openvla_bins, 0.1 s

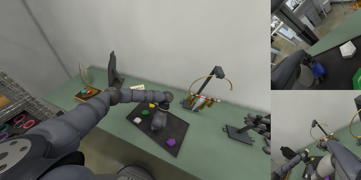R 354 118 257, -83 -14 54, 54 -46 70, 96, tips 15 -12 123, 21 106 124, 4 106 125, -13 107 122, -28 104 102. L 125 242 600, 0 71 70, 42 -63 65, 22, tips 15 -21 125, 15 -72 126, 7 -45 66, -10 -41 59, -21 -41 53. Base. Camera 620, 0 -71 -70

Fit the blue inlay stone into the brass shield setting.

128 128 128 128 128 128 255 128 128 128 128 128 128 128 128 128 128 128 128 128 128 128 128 125 125 128 128 128 20 128 128 128 128 128 128 128 128 128 128 128 128 128 128 128 128 128 128
